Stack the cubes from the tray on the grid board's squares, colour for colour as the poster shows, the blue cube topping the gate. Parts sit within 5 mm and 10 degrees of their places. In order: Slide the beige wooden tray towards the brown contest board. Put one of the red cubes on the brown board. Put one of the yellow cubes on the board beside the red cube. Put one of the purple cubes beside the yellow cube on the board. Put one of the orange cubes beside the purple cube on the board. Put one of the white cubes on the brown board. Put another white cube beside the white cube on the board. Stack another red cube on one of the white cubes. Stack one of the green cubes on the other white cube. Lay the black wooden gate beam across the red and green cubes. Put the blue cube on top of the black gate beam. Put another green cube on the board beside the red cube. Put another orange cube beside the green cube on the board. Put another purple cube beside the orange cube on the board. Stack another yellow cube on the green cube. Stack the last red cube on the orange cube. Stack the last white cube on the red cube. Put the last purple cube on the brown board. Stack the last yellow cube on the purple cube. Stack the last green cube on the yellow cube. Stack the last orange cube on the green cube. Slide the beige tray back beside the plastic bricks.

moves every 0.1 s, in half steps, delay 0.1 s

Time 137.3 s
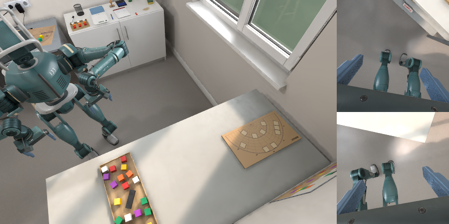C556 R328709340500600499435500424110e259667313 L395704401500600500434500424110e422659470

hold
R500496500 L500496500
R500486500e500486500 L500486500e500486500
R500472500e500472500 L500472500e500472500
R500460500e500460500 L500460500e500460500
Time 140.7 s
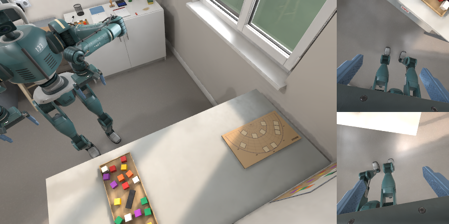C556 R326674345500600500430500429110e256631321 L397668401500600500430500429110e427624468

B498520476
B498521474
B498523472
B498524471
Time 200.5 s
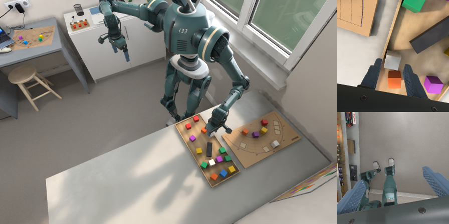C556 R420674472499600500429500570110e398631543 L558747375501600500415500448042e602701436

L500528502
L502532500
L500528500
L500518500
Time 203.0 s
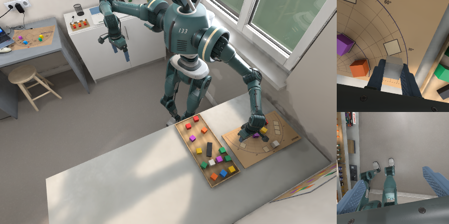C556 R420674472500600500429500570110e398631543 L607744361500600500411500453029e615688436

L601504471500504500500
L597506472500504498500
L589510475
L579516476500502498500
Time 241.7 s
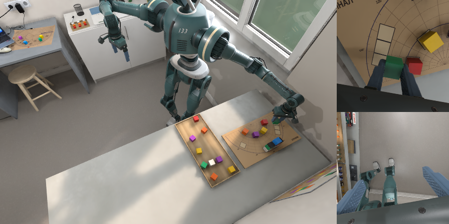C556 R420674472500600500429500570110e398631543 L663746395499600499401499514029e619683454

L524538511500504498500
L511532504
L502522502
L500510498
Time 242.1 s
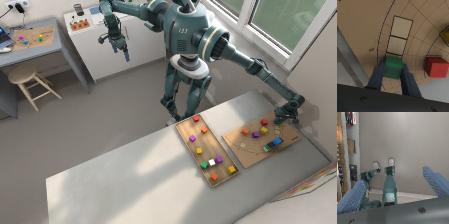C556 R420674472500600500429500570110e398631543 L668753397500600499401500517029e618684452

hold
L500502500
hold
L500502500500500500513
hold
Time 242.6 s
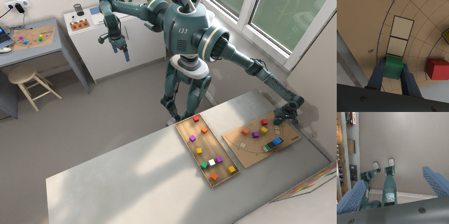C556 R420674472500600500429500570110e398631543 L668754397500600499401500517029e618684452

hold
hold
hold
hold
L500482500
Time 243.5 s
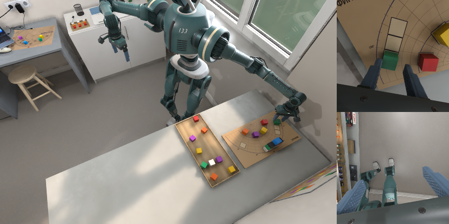C556 R420674472499600500429500570110e398631543 L664742396500600499401500514042e618683457

L405470490502480502500e472528532
L393488488500476502500
L389494488500474502500
L389498488500474502500e470526519
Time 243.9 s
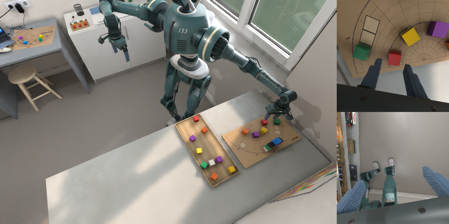C556 R420674472499600500429500570110e398631543 L646738395501600499400501499042e613688462

L389500488500474502500
L389502488500476502500
L389504486500476502500
L389504486500474500500e473528496
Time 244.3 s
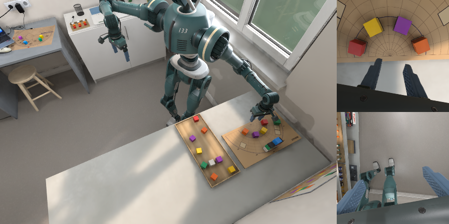C556 R420674472499600500429500570110e398631543 L620738392501600500402501479042e604697465

L389504488500474500500e492510497
L391506490500476502500e501500494
L393506488500476502500e502502484
L391506486500476502500e506502475
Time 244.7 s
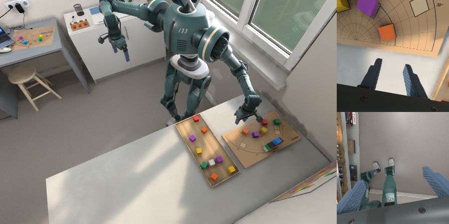C556 R420674472499600500429500570110e398631543 L597739390502600500408501461042e603698463

L391508488500476502500e511502466
L391508490500474502500e508504456
L391510488500474502500e496512448
L391512486500476502500e491516439
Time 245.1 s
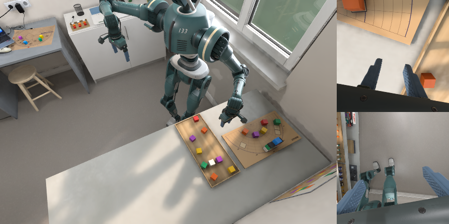C556 R420674472499600500429500570110e398631543 L573741387501600500417501444042e604700454

L393514488500476502500e473526441
L403516490500478500500
L416520490500480500500
L440522493500486502500
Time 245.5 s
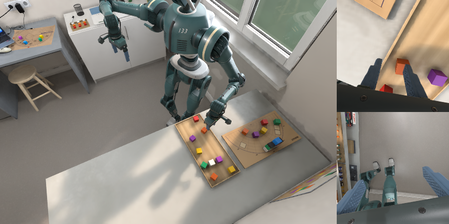C556 R420674472499600500429500570110e398631543 L553745384502600500427501431042e595706443

L467520497500492502500
L488512498
L496504499
hold
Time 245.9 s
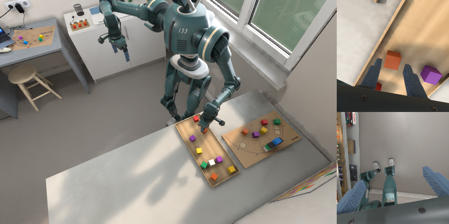C556 R420674472499600500429500570110e398631543 L548748384501600500430501429042e592708442

hold
L500508500498496500500
L500518500498492500500
L500530502500494500500
L500534500
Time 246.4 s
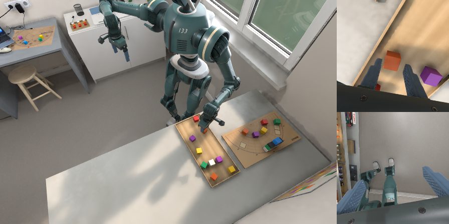C556 R420674472500600500429500570110e398631543 L548750384501600500432500426042e591709444

L500526500
L500516500
L500508500
hold
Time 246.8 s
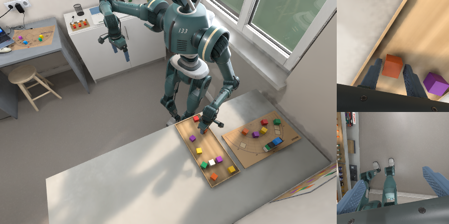C556 R420674472499600500429500570110e398631543 L548755384501600500433501426042e591709445

hold
L500500500500500500479
hold
hold
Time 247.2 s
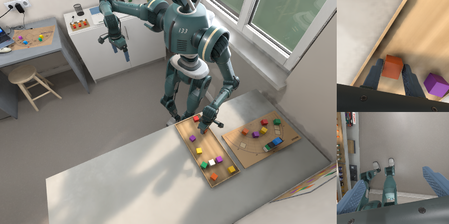C556 R420674472499600500429500570110e398631543 L548755384501600500433500426030e591709445

hold
hold
hold
L504484499
L512466500500502500500
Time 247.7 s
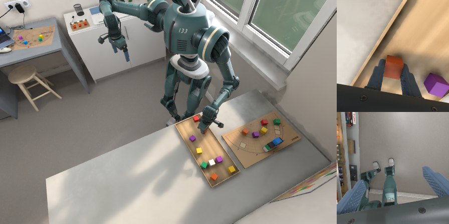C556 R420674472500600500429500570110e398631543 L549754384501600500433500426029e591709445

L539454502500510500500
L569450504500518500500
L592456505500522500500
L602464503500524500500
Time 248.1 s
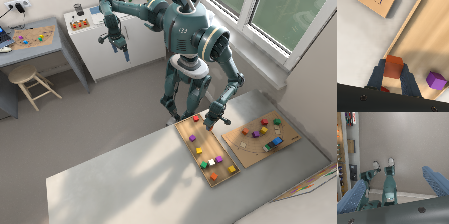C556 R420674472500600500429500570110e398631543 L562744384501600499425500434029e601703448

L606474503502526500500
L610478504502526498500
L610482504500526498500
L610486506500526500500
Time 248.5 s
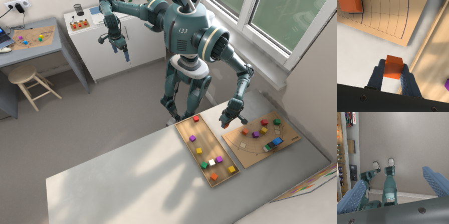C556 R420674472500600500429500570110e398631543 L582739385501600500414501448029e610694453

L610488506500526500500
L610488504500526498500e519468530
L610490504500526498500e507482523
L610492504500526498500e500494516
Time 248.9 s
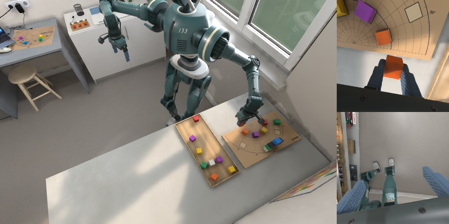C556 R420674472500600500429500570110e398631543 L608736386500600500405500468029e616684461

L610494506500526500500e501494508
L610496506500526498500e502498500
L612498504500528498500e505496493
L610498504500528498500e506498483
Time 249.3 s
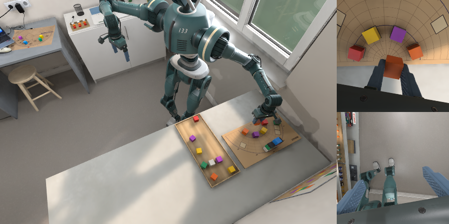C556 R420674472500600500429500570110e398631543 L631735387500600500401500488029e617684461

L610502504500526498500e509496476
L610508504500526498500e509498466
L608516504500526498500e510496458
L600526503500526498500e514488456
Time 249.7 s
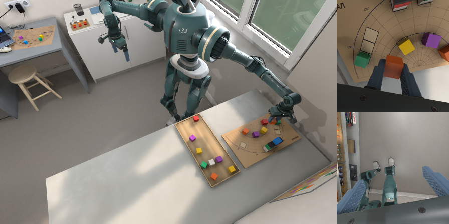C556 R420674472500600500429500570110e398631543 L655736388499600499400499507029e619683455

L577544503502520498500e510492458
L551558501502512498500
L524560498500506498500
L506556497
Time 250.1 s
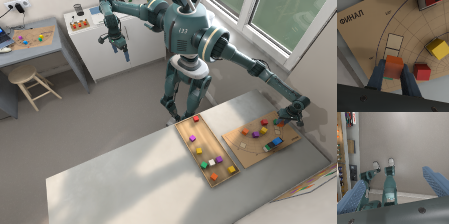C556 R420674472500600500429500570110e398631543 L667747388499600499401499517029e620682446

L500544500
L500528500
L500514498
hold
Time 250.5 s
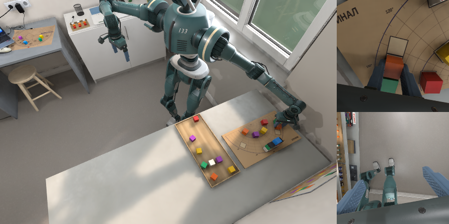C556 R420674472500600500429500570110e398631543 L667754388499600499401499517029e618684444

hold
hold
L498502500500500500513
hold
hold
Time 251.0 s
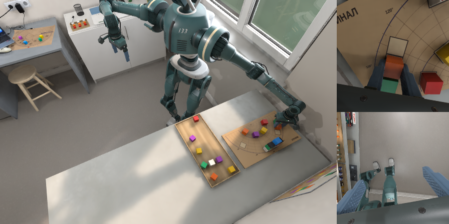C556 R420674472499600500429500570110e398631543 L667754388500600499401500517038e618684445

hold
hold
hold
L500482500
L498460498
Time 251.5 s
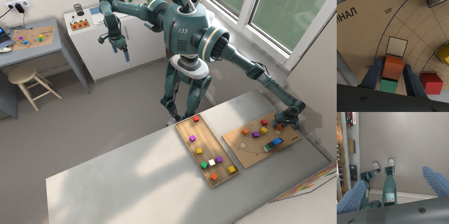C556 R420674472499600500429500570110e398631543 L666753388499600499401500517042e619684445

L486438498500496500500
L467426497500494500500
L438436493500490500500
L413456489500484500500
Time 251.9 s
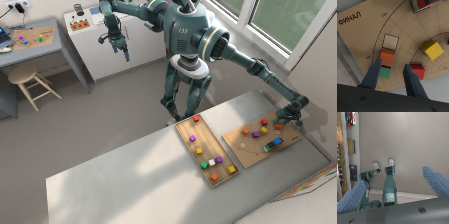C556 R420674472499600500429500570110e398631543 L659739388500600499401500513042e619682452

L399474487500482502500
L393484486500482502500
L392490484500480502500
L392496484500480502500
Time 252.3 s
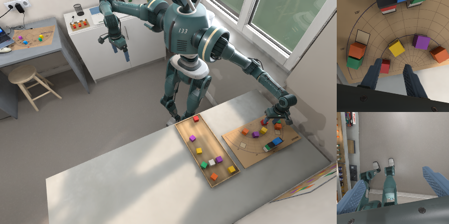C556 R420674472499600500429500570110e398631543 L641734385501600499400501501042e616686456

L390500484500480502500
L390502484500480502500
L393502486500482502500e480522489
L395504485500482500500e492508487
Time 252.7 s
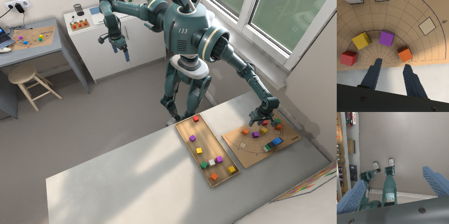C556 R420674472499600500429500570110e398631543 L615734382501600500401501484042e609694456

L393506486500480500500e503498481
L392508484500480502500e508496475
L395508485500482502500e507498465
L395508485500482502500e506498457
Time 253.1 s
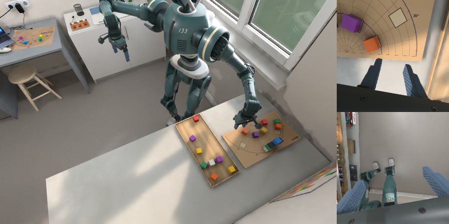C556 R420674472499600500429500570110e398631543 L595736379502600500404501472042e610694453

L395510485500480502500e506496447
L393510486500480502500e497502440
L393510486500482502500e479516438
L395510485500482502500e476514433
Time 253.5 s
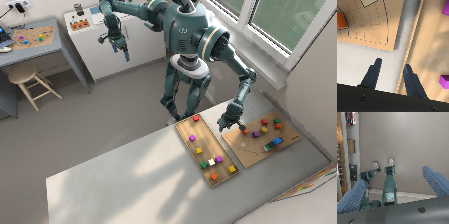C556 R420674472499600500429500570110e398631543 L569738376501600500410501457042e609695438

L395512485500480502500e468518432
L394514483500480500500
L392516484500482500500e442528438
L397518485498482502500e445518439
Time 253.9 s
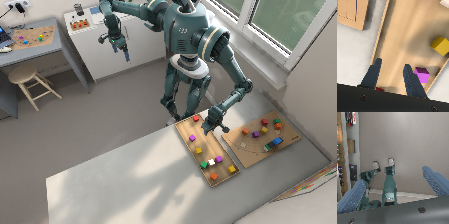C556 R420674472499600500429500570110e398631543 L550741373502600500416501446042e602699427

L407520487498482502500e443520454
L420520490500486502500
L442520492500490502500
L467520495
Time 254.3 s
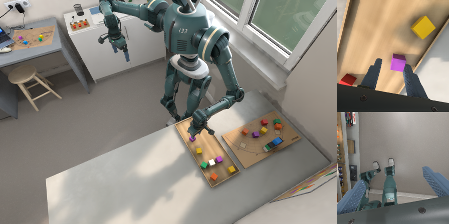C556 R420674472499600500429500570110e398631543 L531745370501600500423501437042e589704417

L486514498
hold
L500500500500500500500
hold
L500500500500498500500
L500508502500496500500
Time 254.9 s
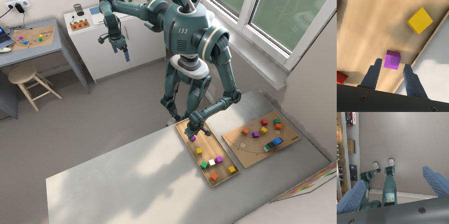C556 R420674472499600500429500570110e398631543 L528747369501600500424501435042e585705416

L502518502500494500500
L502530500
L500534500500498500500
L500526500
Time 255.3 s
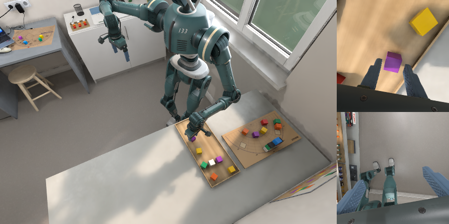C556 R420674472499600500429500570110e398631543 L528752369501600500426501433042e585706418

L500516500
hold
L500502500
L500500498500500500479
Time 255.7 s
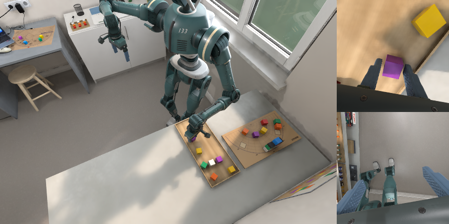C556 R420674472499600500429500570110e398631543 L528755370501600500426501433042e585707418

hold
hold
L500500500
hold
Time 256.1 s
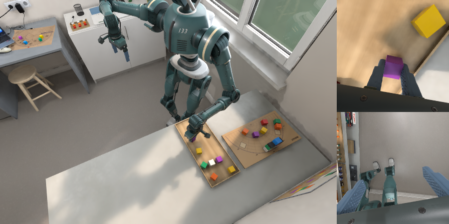C556 R420674472499600500429500570110e398631543 L528755369501600500426501433029e584707418

hold
L504484501500500500490
L512468502500502500500
L539456502500506500500
L566454506500512500500
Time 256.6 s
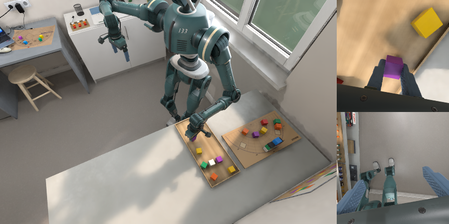C556 R420674472500600500429500570110e398631543 L530751370501600500425500434029e588705418

L588460507500516500500
L598468508500520500500
L604474507502520500500
L606480509502520498500
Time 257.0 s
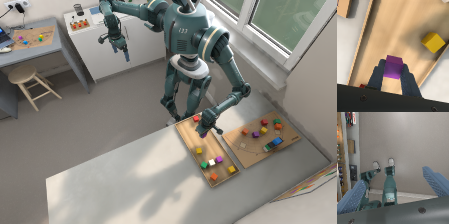C556 R420674472500600500429500570110e398631543 L549742371500600499417500444029e605696425

L606484509500520498500
L606486509500520498500
L604488509500520500500
L606488509500520500500
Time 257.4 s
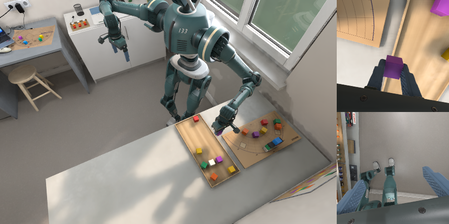C556 R420674472500600500429500570110e398631543 L572738373500600499410500457029e616687436

L606490509500520498500
L606492509500520498500e514482551
L606492507500520498500e503494546
L608494508500520498500e498502539
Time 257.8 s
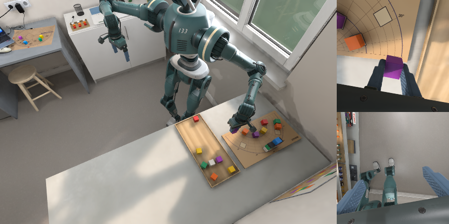C556 R420674472500600500429500570110e398631543 L594736375500600499404500471029e620682447

L606494509500520500500e498500531
L606496509500520500500e497502521
L606496509500520498500e498502512
L606498509500520498500e497504505
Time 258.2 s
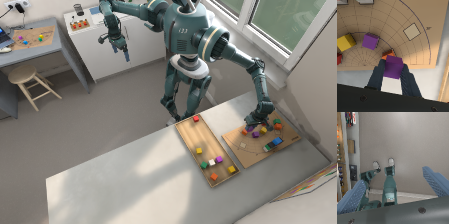C556 R420674472500600500429500570110e398631543 L618735377499600499401499486029e619682453

L607500510502520498500e499502496
L606504509502520498500e504494489
L606506507500520498500e503496481
L606508507500520498500e506492475
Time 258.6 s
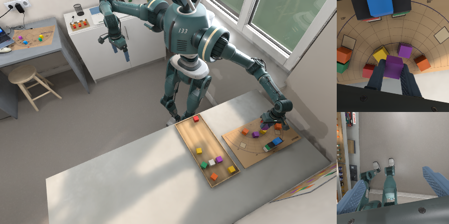C556 R420674472500600500429500570110e398631543 L640735379500600500400500500029e620682450

L602518507500520498500
L596528506500520498500
L571544504500514498500
L545556501500508498500
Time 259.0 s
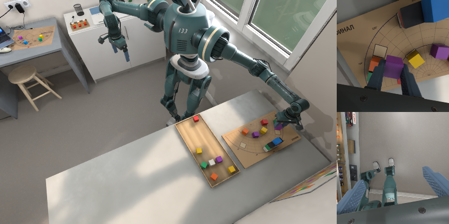C556 R420674472500600500429500570110e398631543 L661740380499600499401499515029e622679443

L520558499500504498500
L506552499
L500540498
L500528500
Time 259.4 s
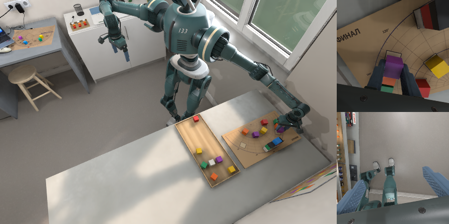C556 R420674472500600500429500570110e398631543 L665750380499600499401499517029e620681439

L500514500
hold
hold
L500502500500500500513
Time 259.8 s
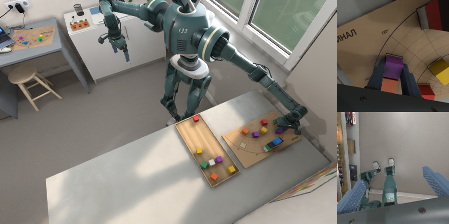C556 R420674473500600500429500570110e398631543 L665754380499600499401500517029e619682438

hold
hold
hold
hold
